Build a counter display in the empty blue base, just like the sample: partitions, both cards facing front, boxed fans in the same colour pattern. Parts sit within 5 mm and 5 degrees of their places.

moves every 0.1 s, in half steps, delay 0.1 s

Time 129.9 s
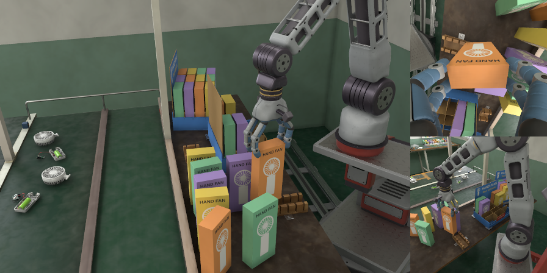C528 R545644499500600500415499448081t518450647i518548646m482547647r482451647e614529545

R547478583500462500500
R539478585502462500500
R529478586502462500500
R519480587502462500500
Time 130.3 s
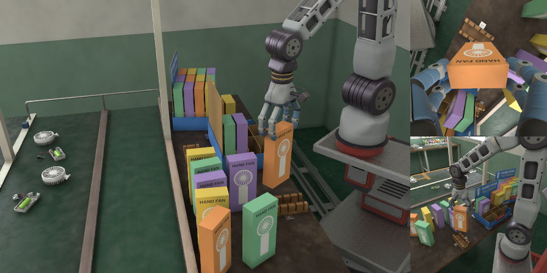C528 R554639516500600499432499426081t518450647i518548646m482547647r482451647e628527555

R507480588502460500500
R495478589502460500500
R485478591502462500500
R477478592502462500500
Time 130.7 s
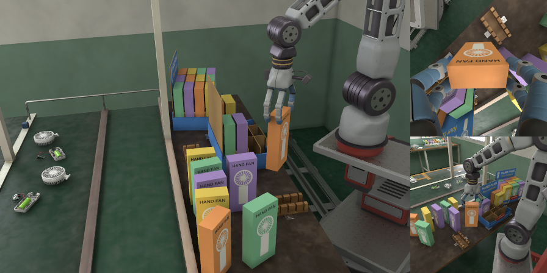C528 R555634535500600499456499410081t518450647i518548646m482547647r482451647e636526558

R471480593502462500500
R469478595502462500500
R467478595502462500500
R465480595502460500500
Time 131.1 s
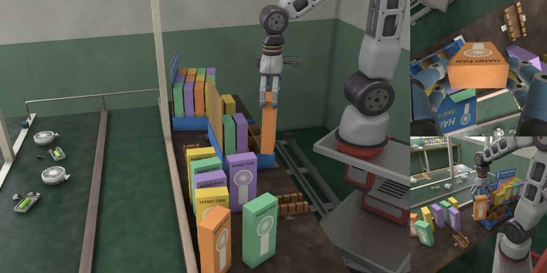C528 R549630555500600499482499402081t518450647i518548646m482547647r482451647e635526557

R465486593502460500500
R467492591502462500500
R474508574502470500500
R482524552502480502500
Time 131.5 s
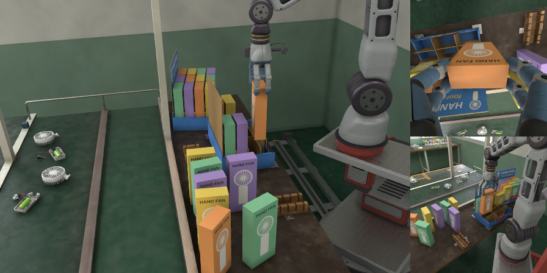C528 R542628574501600499510499400081t518450647i518548646m482547647r482451647e627527559

R490522527502490502500
R497508510502496500500
hold
hold
